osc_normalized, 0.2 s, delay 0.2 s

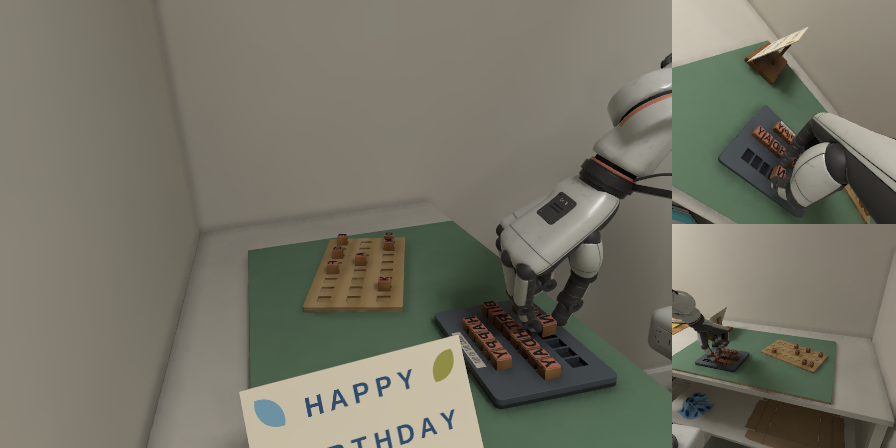R 470 -29 58, -15 -19 -97, 98 -15 -12, 6, tips 22 46 176, 23 83 178, 10 64 89, -14 61 79, -31 60 72. Base. Camera 890 456 431, -25 -91 -34, -95 30 -9

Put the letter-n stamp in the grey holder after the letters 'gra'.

[0.003, 0.000, -0.016, 0.084, -0.063, -0.002, 1.00, 0.000, 0.000, 0.000, 0.000, 0.000, 0.000, 0.000, 0.000, 0.000, 0.000, 0.000, 0.000, 0.000, 0.000, 0.000, 0.000, 0.000, 0.000]
